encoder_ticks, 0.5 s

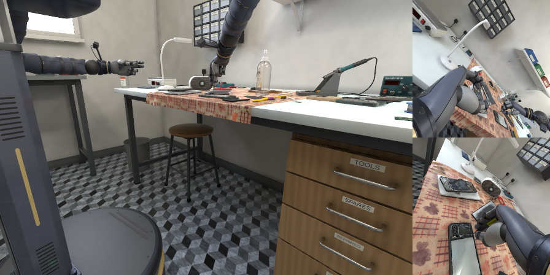R joints 65 47 -92 87 86 -23 -15, 584 -148 817, 11 15 -98, 63 75 18, 3, tips 15 37 124, 24 54 125, 6 55 125, -10 43 56, -22 42 51. L joints -17 27 7 103 121 -36 -4, 470 231 905, 29 -96 0, -96 -29 0, 35, tips 15 -22 124, 24 -72 125, 6 -72 125, -10 -40 66, -22 -39 59. Torso joints 703. Base. Camera -222 -693 856, 77 56 -29, 59 -81 0
2792,2580,999,3042,3029,1791,1872,3,15,37,124,24,54,125,6,55,125,-10,43,56,-22,42,51,1858,2356,2124,3222,3422,1640,2007,35,15,-22,124,24,-72,125,6,-72,125,-10,-40,66,-22,-39,59,703,0,0,2048

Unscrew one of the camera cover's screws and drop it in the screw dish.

2732,2511,1134,2864,3358,1547,1319,0,15,45,121,22,47,122,6,50,122,-11,42,57,-21,42,51,1861,2357,2122,3220,3421,1642,2009,35,16,-22,124,24,-71,125,6,-72,125,-10,-40,66,-21,-39,59,703,0,0,2048
